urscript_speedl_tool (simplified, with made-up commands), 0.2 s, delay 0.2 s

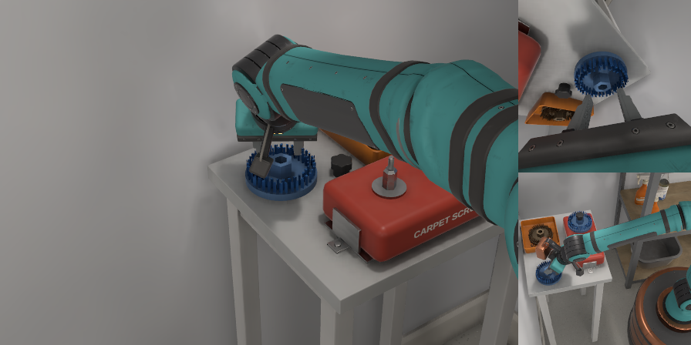R 6 682 982, 2 84 54, -100 0 4, 45. Camera 753, -2 60 80, 100 3 0

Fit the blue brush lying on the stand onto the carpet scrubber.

speedl(in_tool([0.010, -0.008, 0.047, 0.00, 0.00, 0.00]), a=5)
rq_move(152)
